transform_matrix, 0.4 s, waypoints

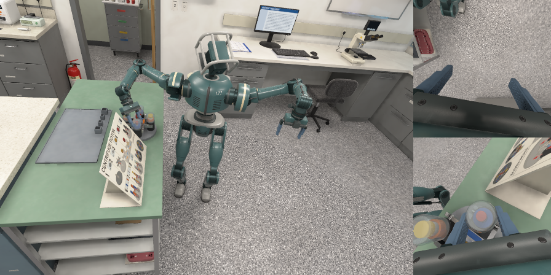R 261 -401 123, 36 50 -79, 82 -57 1, 51. L 334 475 284, 0 0 -100, 0 100 0, 110. Base. Camera 1343 24 1034, -76 1 -65, -10 99 13
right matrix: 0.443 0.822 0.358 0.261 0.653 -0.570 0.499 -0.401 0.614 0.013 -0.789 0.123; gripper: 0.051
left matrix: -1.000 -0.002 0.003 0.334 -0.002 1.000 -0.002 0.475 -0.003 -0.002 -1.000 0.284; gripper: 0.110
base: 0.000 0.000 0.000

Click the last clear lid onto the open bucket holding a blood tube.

right matrix: 0.443 0.827 0.346 0.260 0.655 -0.562 0.505 -0.403 0.613 0.003 -0.790 0.130; gripper: 0.041
left matrix: -1.000 -0.002 0.001 0.335 -0.002 1.000 0.001 0.473 -0.001 0.001 -1.000 0.285
